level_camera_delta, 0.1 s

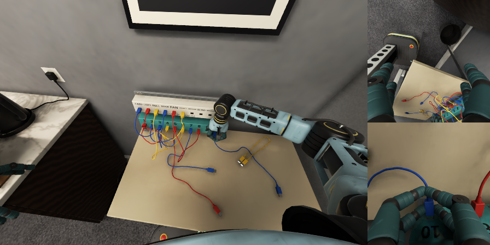R 159 589 391, 0 100 0, -98 0 19, 0, tips 19 -10 129, 19 -1 127, -19 14 130, -19 -12 130. L -474 425 97, 25 96 9, -33 -1 94, 112, tips 19 66 131, 19 -66 131, -19 -66 131, -19 66 131. Base. Camera 1446, 0 77 63, 100 0 0

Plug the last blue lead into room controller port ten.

R500500501500500500500t500525486i500469476m500463474r500536475 L500500500i500500500m500500500r500500500 B500500500
